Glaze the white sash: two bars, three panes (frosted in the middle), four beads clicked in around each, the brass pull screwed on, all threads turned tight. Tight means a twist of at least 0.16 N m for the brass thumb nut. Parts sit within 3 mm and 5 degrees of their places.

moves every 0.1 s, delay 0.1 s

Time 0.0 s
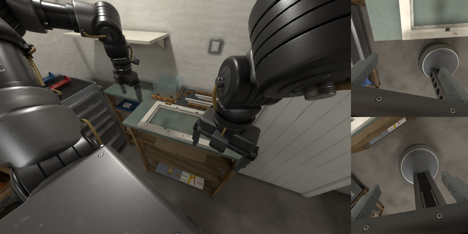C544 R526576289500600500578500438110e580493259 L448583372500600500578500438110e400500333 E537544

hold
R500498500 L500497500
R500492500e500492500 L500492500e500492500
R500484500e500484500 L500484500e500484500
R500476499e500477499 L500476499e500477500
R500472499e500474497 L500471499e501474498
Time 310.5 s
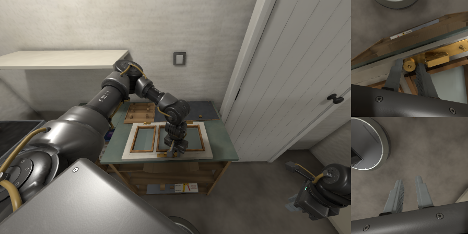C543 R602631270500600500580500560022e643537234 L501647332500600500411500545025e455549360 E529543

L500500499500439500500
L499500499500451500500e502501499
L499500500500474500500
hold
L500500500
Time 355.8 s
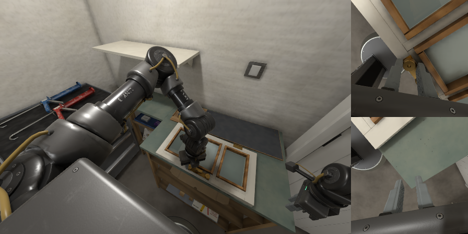C543 R602631270500600500580500560022e643537234 L518647314500600500595500531025e486537349 E529543

L500500500500439500500
L500500500500439500500
L500500500500438500500e499504501
L500500500500438500500
L500500500500439500500
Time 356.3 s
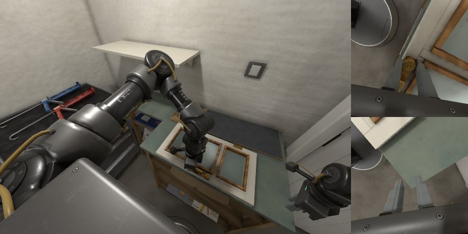C543 R602631270500600500580500560022e643537233 L518647314500600500519500598025e485540350 E529543

L500500500500438500500
L500500500501438500500e498504502
L500500499501438500500
L499500499500439500500
L500499500500438500500e497503502
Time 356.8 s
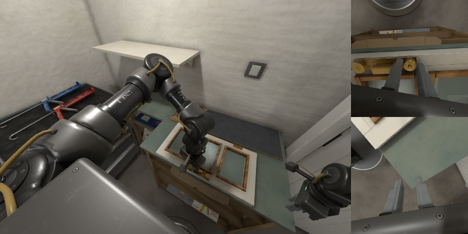C543 R602631270500600500580500560022e643537233 L518647314500600500424500565025e484543351 E529543

L500500500500439500500
L500500500500451500500
L499500500500474500500
hold
L500500500500499500500
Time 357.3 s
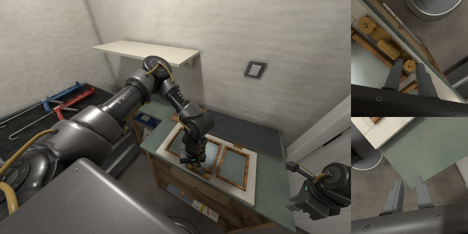C543 R602631270500600500580500560022e643537233 L518646314500600500400500495025e482545352 E529543

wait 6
L500500500500500500490
hold
hold
hold
hold
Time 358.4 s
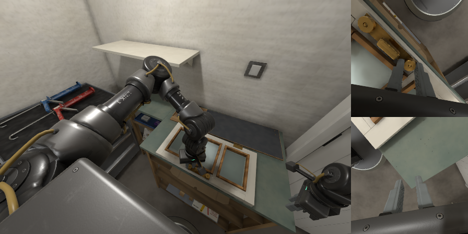C543 R603631270500600500580500560022e644537233 L518646314500600500400500495020e483545352 E529543

hold
L501500499500512500493
L501500499500534500504e502496499
L501500499500552500500
L501500499500560500500e502493499
L500500499500561500500
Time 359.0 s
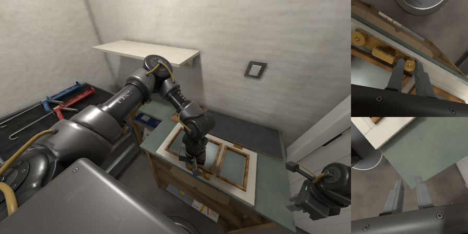C543 R603631270500600500580500560022e644537233 L518646314500600500406500533020e483544351 E529543

L500500499500561500500
L500500499500561500500e503494498
L500500500500560500500
L500501500500561500500
L500501500500560500500e504495497
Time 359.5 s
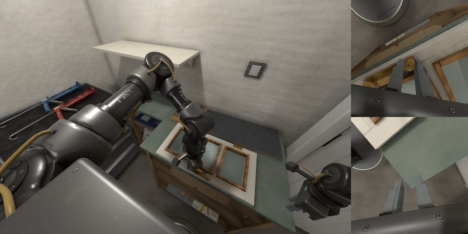C543 R602631270500600500580500560022e643537233 L518647314500600500480500598020e484541350 E529543

L500501500500560500500
L500501500500560500500
L500501500500548500500
L500500500500527500500
hold
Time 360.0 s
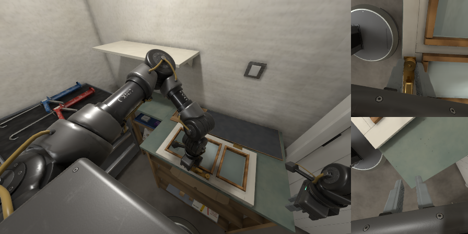C543 R602631270500600500580500560022e643537234 L518647314500600500570500571021e485540350 E529543

L500500501
hold
L500500501500503500500
L500500501500515500500
L500500501500526500500
